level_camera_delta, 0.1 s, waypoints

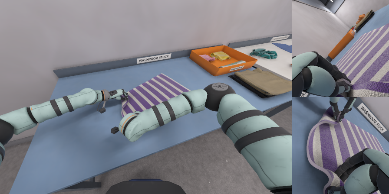R -45 477 245, 0 100 2, 10 -2 99, 17, tips 13 25 104, 17 55 106, 3 53 105. L -121 455 399, 43 86 27, -74 51 -45, 0, tips 14 -35 105, 19 -42 105, 3 -40 106. Base. Head 0 36. Camera 1292, 0 74 67, 100 0 0

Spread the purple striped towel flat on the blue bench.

R500503497500500500492t500504500i500494500m500495500 L501500498500500500500t505462475i496527483m501513491 B500500500 E500499
